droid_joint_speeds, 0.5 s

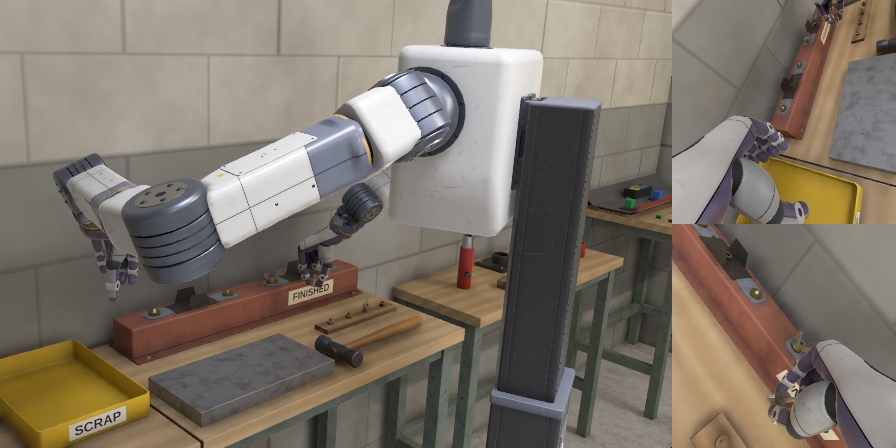R joints 30 69 -72 117 13 -48 74, 435 -300 102, 0 0 -100, 100 1 0, 5, tips 15 31 124, 16 58 125, 7 44 67, -10 41 60, -22 40 54. L joints 52 56 -59 95 92 -60 -40, 541 234 238, 0 0 -100, -39 92 0, 64, tips 15 -8 124, 21 -86 126, 4 -86 126, -13 -86 122, -28 -88 109. Torso joints 859. Base. Camera -238 1145 669, 38 -89 -26, -91 -41 5

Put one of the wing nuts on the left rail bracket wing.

[0.38, -0.58, -0.04, -0.30, 0.28, -0.28, -0.35, 1.00, 0.000, 0.000, 0.000, 0.000, 0.000, 0.000, 0.000, 0.000, 0.000, 0.000, 0.000, 0.000, 0.000, 0.000, 0.000, 0.00, 0.00, 0.00, 0.00, 0.00, 0.00, 0.00, 0.34, 0.000, 0.000, 0.000, 0.000, 0.000, 0.000, 0.000, 0.000, 0.000, 0.000, 0.000, 0.000, 0.000, 0.000, 0.000, 0.000, 0.000, 0.000, 0.000]
